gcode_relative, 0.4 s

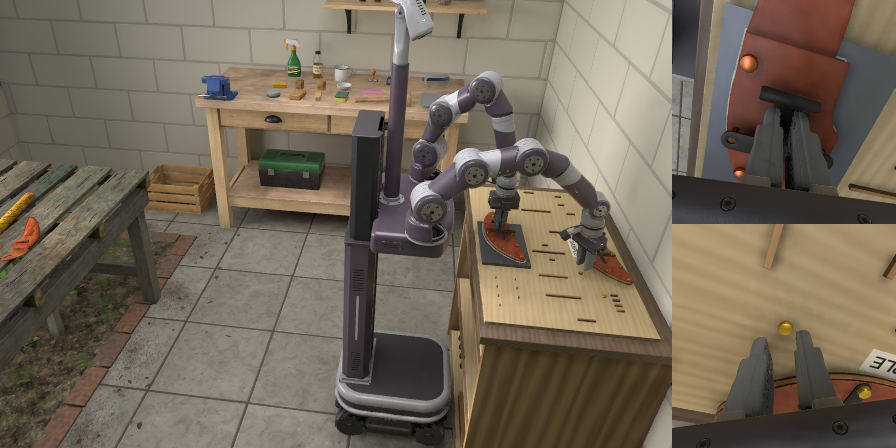R 572 -109 55, 10 6 -99, -50 87 0, 22. L 324 80 63, 0 0 -100, 100 10 0, 10. Base. Camera -7 -1654 1097, -12 84 -53, 99 15 1

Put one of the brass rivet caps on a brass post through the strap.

T1 G91 G1 X2.6 Y4.9 Z-23.0 A-0.5 B0.0 C0.0 S22.0
T2 G91 G1 X-0.2 Y1.0 Z-8.8 A-0.5 B0.0 C0.0 S0.0
